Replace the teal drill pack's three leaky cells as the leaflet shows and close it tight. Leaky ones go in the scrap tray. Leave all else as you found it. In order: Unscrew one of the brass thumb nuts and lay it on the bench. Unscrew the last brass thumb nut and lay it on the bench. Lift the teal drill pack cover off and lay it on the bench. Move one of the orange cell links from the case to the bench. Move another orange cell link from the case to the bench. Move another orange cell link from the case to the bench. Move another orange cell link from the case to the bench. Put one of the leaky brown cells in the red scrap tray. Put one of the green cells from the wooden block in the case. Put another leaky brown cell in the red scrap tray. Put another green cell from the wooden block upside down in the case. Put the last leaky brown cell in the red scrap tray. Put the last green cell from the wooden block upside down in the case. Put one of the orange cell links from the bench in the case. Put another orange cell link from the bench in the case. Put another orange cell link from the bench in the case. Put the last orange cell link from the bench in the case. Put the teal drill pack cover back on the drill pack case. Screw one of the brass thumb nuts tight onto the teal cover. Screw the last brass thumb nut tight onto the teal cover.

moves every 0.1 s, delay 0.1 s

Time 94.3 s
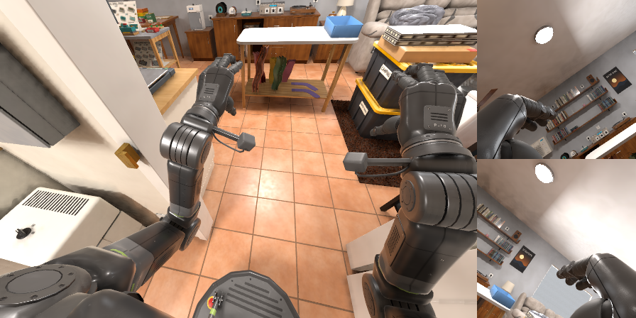C549 R577553324528547584515412544096t515488623i521606624m504606625r487607622l472604602e577623245 L496553351528547584485588455096t515512623i521394624m504394625r487393622l472396602e450623287 E518540

B562496517
B557496516
B552496514
B546497512
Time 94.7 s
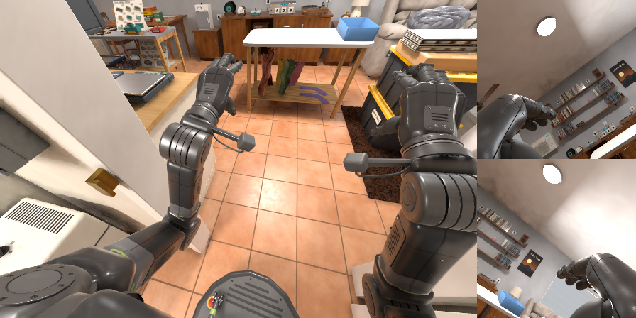C549 R577553324528547584515412544096t515488623i521606624m504606625r487607622l472604602e578623247 L496553351528547584485588455096t515512623i521394624m504394625r487393622l472396602e451623289 E518540

B538497510
B530498508
B521498506
B512499504
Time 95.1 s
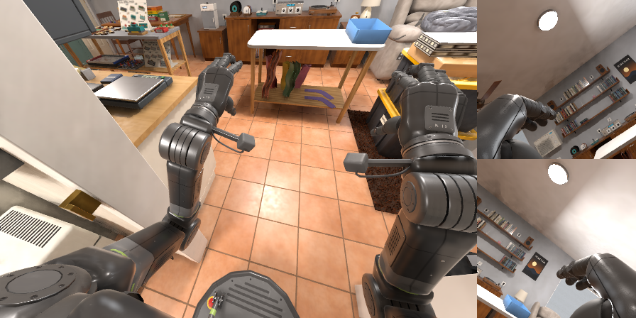C550 R577553324528547584515412544096t515488623i521606624m504606625r487607622l472604602e577623245 L496553350528547584485588455096t515512623i521394624m504394625r487393622l472396602e450623287 E518540

B506500502
B507500501
B514499503
B523498506
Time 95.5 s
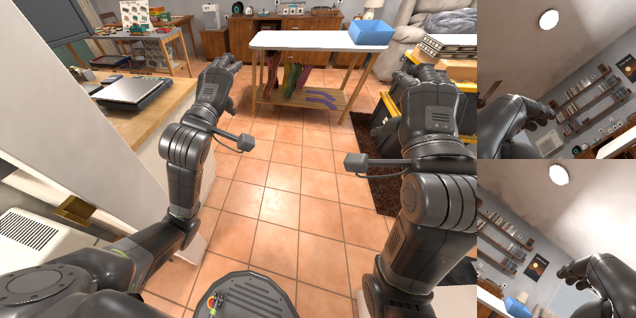C549 R577553324528546584515411544096t515488623i521606624m504606625r487607622l472604602e577623245 L496552351528547584485588456096t515512623i521394624m504394625r487393622l472396602e451623288 E518540

B532498508
B540498510
B547498512
B553497513
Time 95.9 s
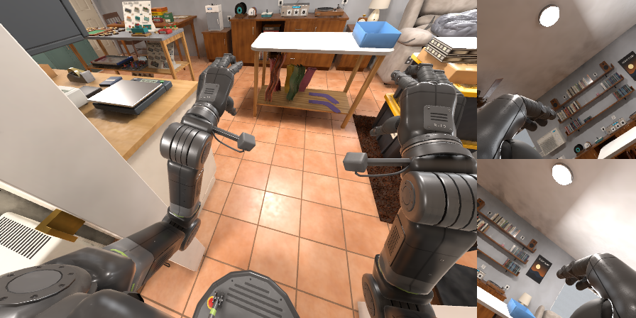C549 R577553325528547584515411544096t515488623i521606624m504606625r487607622l472604602e577623245 L496553351528547584485588456096t515512623i521394624m504394625r487393622l472396602e451623288 E518540

B558497514
B564497516
B567497517
B569496517
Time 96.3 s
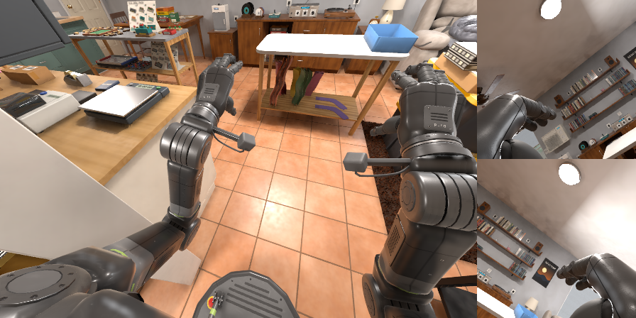C549 R577553324528547584515412544096t515488623i521606624m504606625r487607622l472604602e577623245 L496553351528547584485588456096t515512623i521394624m504394625r487393622l472396602e451623288 E518540

B570496518
B569497518
B569497518
B566497516
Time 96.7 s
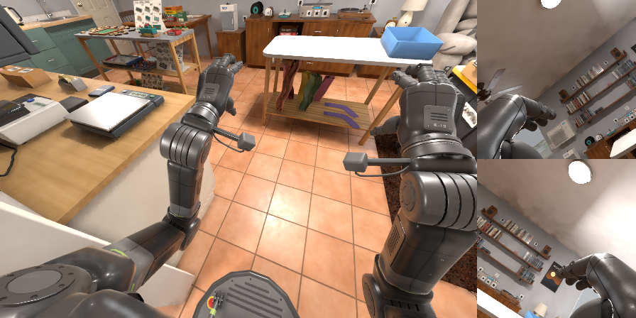C549 R577553324528547584515412544096t515488623i521606624m504606625r487607622l472604602e578623249 L496553351528547584485588456096t515512623i521394624m504394625r487393622l472396602e451623291 E518540

B562497515
B557497514
B551497513
B545497512
